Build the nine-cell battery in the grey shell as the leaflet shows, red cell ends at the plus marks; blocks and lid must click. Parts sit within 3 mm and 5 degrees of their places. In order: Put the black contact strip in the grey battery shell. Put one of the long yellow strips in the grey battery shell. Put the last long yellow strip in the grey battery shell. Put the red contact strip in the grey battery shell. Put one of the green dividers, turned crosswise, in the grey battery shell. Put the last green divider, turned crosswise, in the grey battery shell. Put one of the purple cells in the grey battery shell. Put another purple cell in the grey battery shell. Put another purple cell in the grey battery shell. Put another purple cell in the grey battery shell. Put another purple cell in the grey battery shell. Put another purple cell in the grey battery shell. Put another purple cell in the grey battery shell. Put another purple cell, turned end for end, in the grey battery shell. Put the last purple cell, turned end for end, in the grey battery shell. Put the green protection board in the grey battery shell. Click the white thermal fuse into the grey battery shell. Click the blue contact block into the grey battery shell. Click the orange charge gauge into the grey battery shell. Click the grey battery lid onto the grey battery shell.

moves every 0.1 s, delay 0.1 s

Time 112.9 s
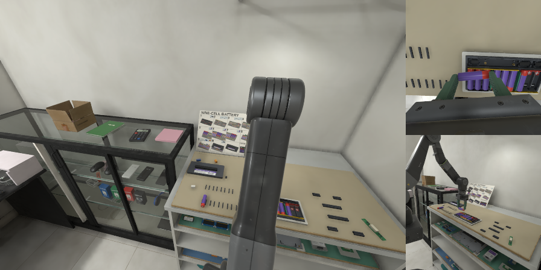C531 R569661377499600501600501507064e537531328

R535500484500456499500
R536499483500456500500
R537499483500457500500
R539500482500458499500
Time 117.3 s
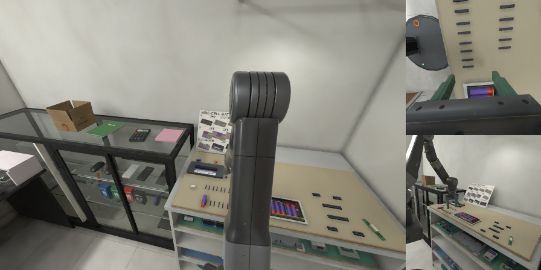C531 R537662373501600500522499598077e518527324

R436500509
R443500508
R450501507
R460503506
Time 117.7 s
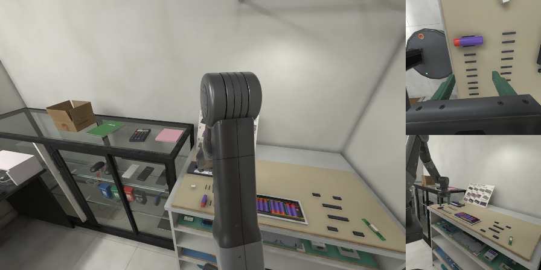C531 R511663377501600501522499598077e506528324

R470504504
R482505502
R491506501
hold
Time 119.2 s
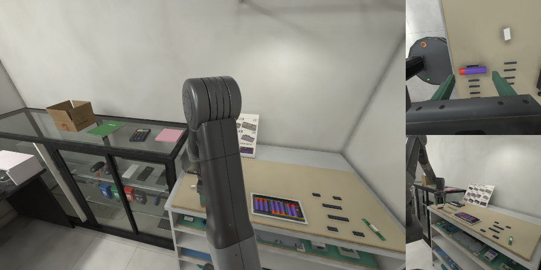C531 R500666379500600501522499598077e501530327

R501512498
R501512499
R501509499
R500505499
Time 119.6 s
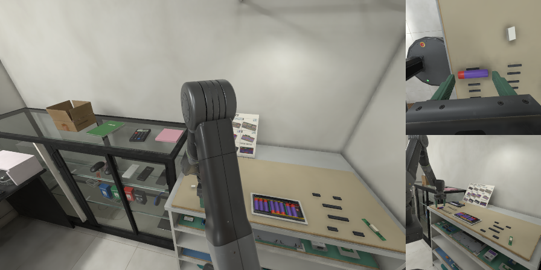C531 R500671379500600500522500598077e500533331

hold
hold
R501499499500500500476
hold
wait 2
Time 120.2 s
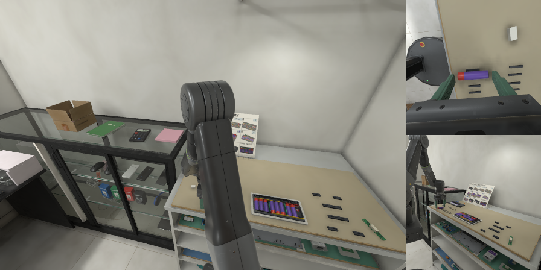C531 R500672379500600500522500598077e499533332

hold
hold
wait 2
R501492499500501500500
R505483498500505500500
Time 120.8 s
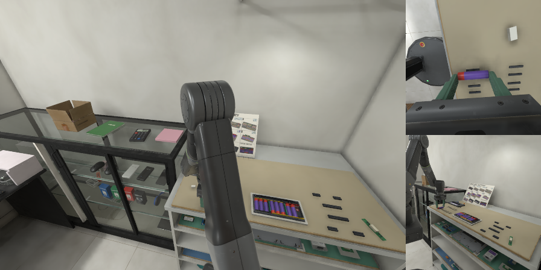C531 R500671378500600500522500598064e499533332

R520476496500516500500
R536474494500528500500
R547481492500536500500
R552492491500540500500
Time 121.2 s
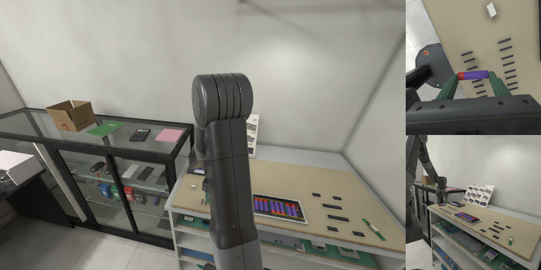C531 R513661377500600500557500582064e509527323

R552498492500541500500
R551499492500541499500
R549500492500542499500
R547500492500542499500
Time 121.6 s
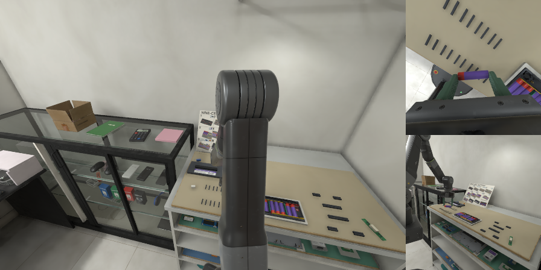C531 R535661373500600501594500533064e519526322

R545500493499541500500
R545500493500541500500
R545500493500542499500
R544499492500541499500
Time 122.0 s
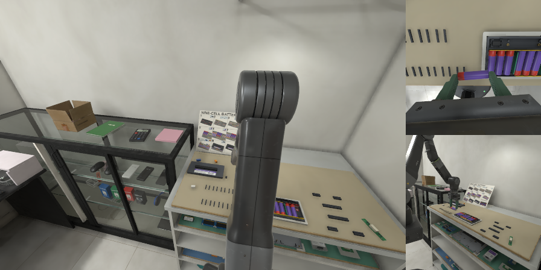C531 R555661370500600501596501470064e528527323

R545499493500541499500
R545500493500541500500
R546500492499541500500
R548500492499541499500
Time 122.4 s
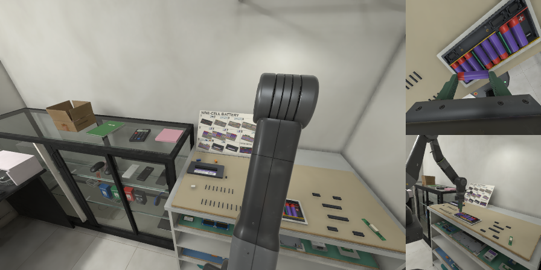C531 R574661367499600500560500420064e539529323

R550499492500541499500
R551499492500540499500
R548500492500536499500
R542503493500530500500
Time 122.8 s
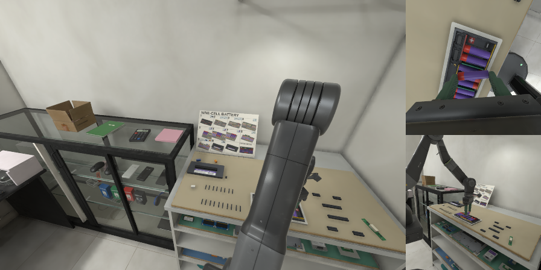C531 R594661364500600500511500401064e547531324

R534505494500522500500
R525507496500516499500
R513507498500509499500
R503507499
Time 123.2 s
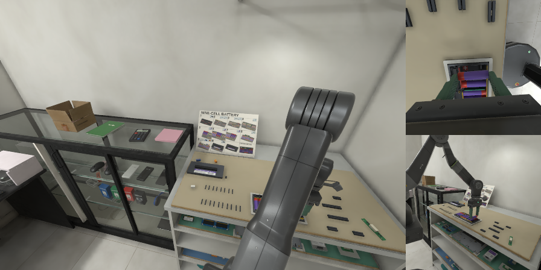C531 R608664361499600500478500402064e558536326

R499504500
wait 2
R499499499
hold
R498499499
hold
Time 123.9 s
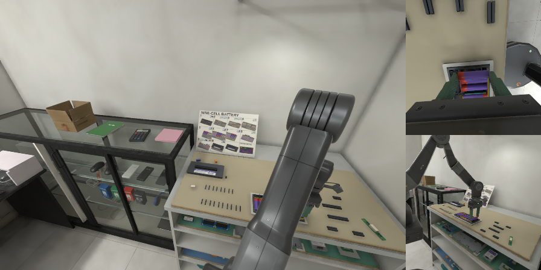C531 R608665362500600500479500402064e558537326

R498499499
hold
hold
R499503499500501500500
R499507499
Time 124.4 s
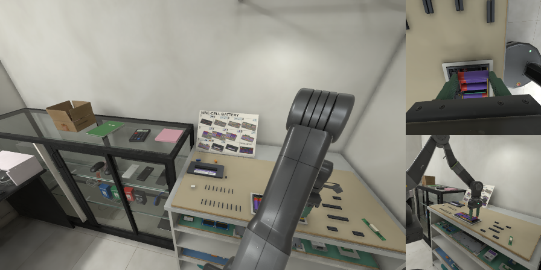C531 R607665361500600500478500402064e558537327

R499508500
R499507500
R499505499
R500503499501500500510
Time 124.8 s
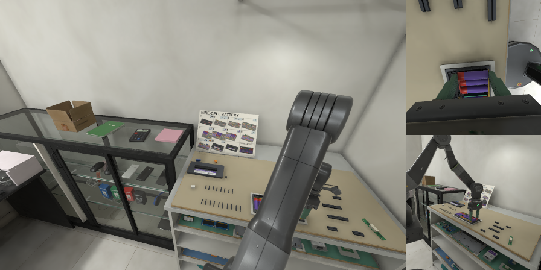C531 R607669362500600500478500403064e559538328

R500502499501500500505
hold
hold
hold
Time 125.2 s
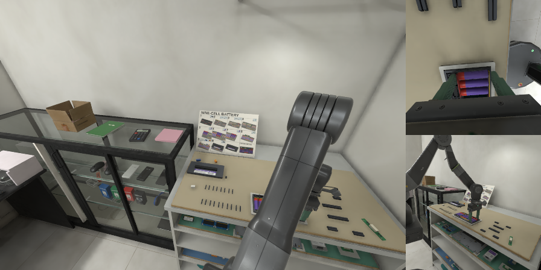C531 R607670361500600500478500403069e560539328

hold
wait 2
R501491499
R507484498500499500470
R525482493500497500500
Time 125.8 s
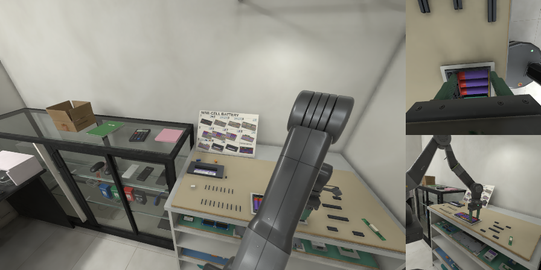C531 R608668361500600500478500402069e560538328

R545485489500495500500
R557491486500494500500
R561496484500493499500
R562499484500492499500
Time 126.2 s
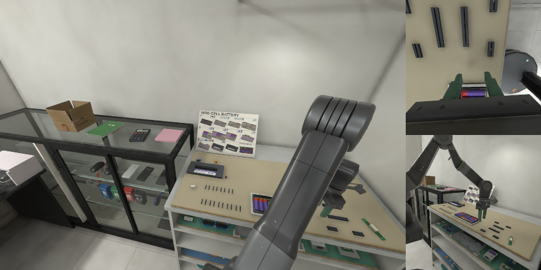C531 R632663356499600500487500401039e571542323

R562499484500491499500
R561499484500491499500
R559499485500492499500
R553501487500494500500
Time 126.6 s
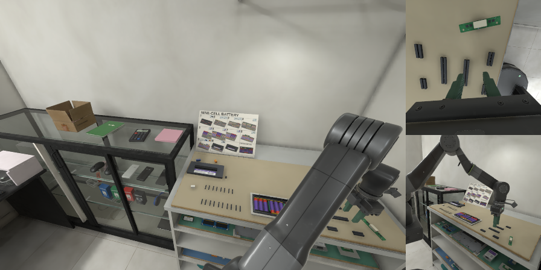C531 R656662350500600501499501400039e583550322

R545503488500495500500
R535505490500496499500
R525507493500497499500
R514508496
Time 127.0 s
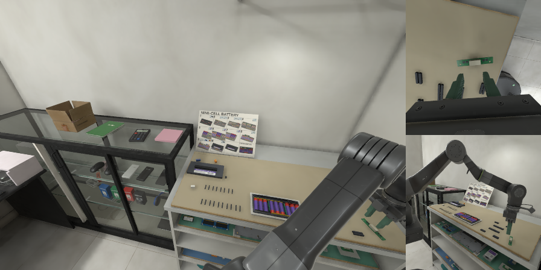C531 R674665345499600500506500400039e595562320

R506508498
R501503500500500499500
R499500500
hold
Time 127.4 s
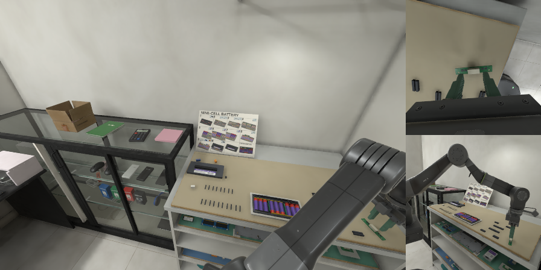C531 R677667344500600500507500400039e598566320

hold
R499505499
R499510499500499500500
R499512499
R499511499
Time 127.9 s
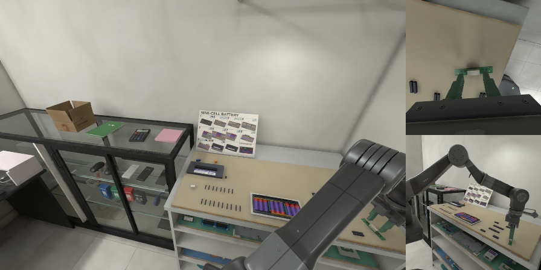C531 R677671344500600500508500400039e599568321

R499508499
R499505500
hold
hold
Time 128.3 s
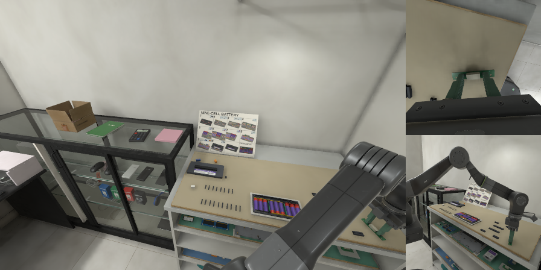C531 R677674344500600500508500400039e600569321

R499499499500500500477
hold
hold
hold
hold
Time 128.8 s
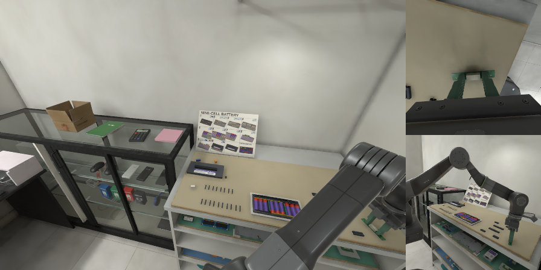C531 R677674344499600500508500400027e600569321

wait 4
R497490500500499499500
R493481502500497499500
R477474508500491500500
R459474514500486500500
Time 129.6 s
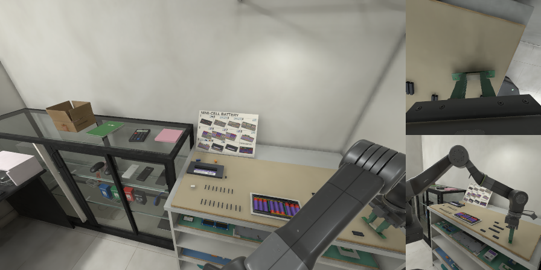C531 R676670345500600500510500401027e598566321

R446482519500481500500
R439493521500478500500
R437498522500476501500
R437499522500475501500
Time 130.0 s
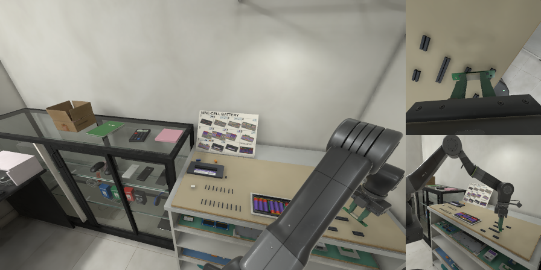C531 R652663354501600500541500409027e580549324

R437499522500474500500
R436499522500473500500
R436499522500473501500
R437499522500474501500
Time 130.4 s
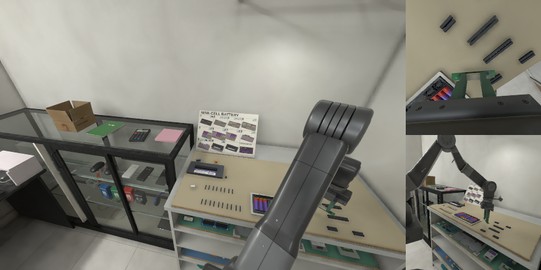C531 R628663363501600500570500428027e568542327

R437499522500476500500
R439499522500478500500
R445500519500481501500
R453501516500484501500
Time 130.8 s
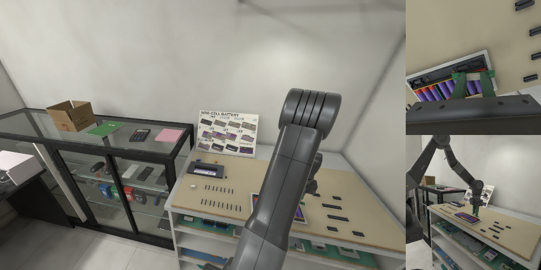C531 R601663373501600500591499459027e553537330

R463505513501488501500
R472507510501492500500
R484508505500496500500
R494508501
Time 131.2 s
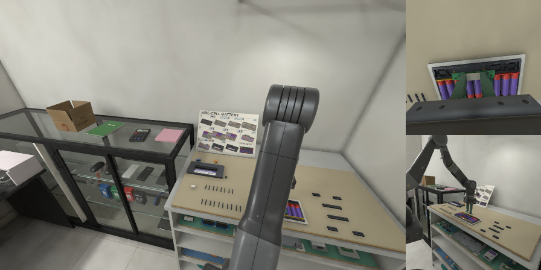C531 R584665379500600500597500477027e545536333

hold
R500501499
hold
hold
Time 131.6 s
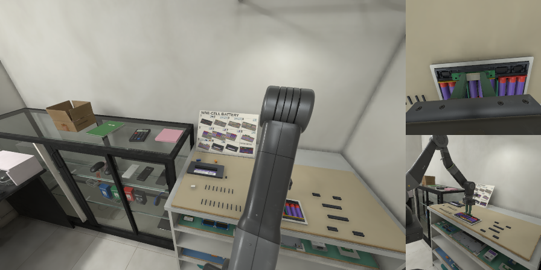C531 R583668379500600500598500478027e545537335

R500503500
R500506500
R500507499
R500507499
R500506499
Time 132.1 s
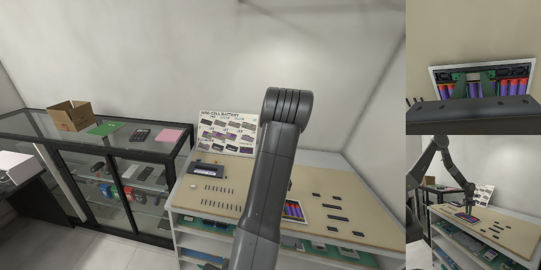C531 R583670379500600500598500478027e545538336

R499504499
R499503499
hold
R500500499
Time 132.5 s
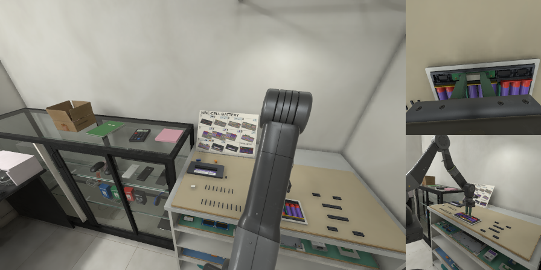C531 R583672379500600500598500478027e546539338

hold
hold
R499500500500500500510
R499500500500500500506
hold
R500500499
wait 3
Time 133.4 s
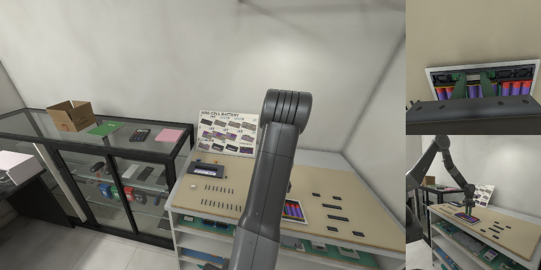C531 R583672379500600500598500478027e546539338

hold
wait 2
R499495499
R499487499
R488479502501499500500
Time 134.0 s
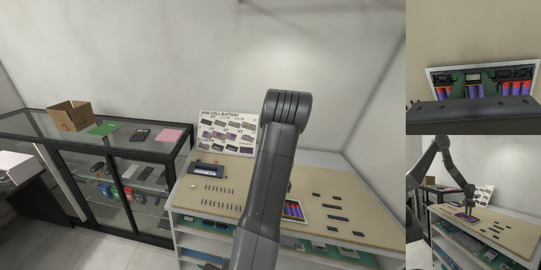C531 R583672379500600500598500478033e546539337

R468476507500498500500
R450481510500497500500
R440491513500497500500
R436497513500496500500
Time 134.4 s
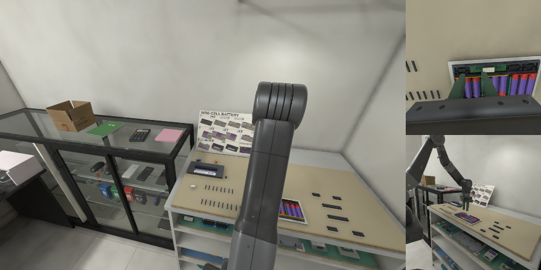C531 R567663383500600500598500481033e533533333

R435499513500496500500
R435499513500496501500
R435500514500496501500
R435500514501495501500
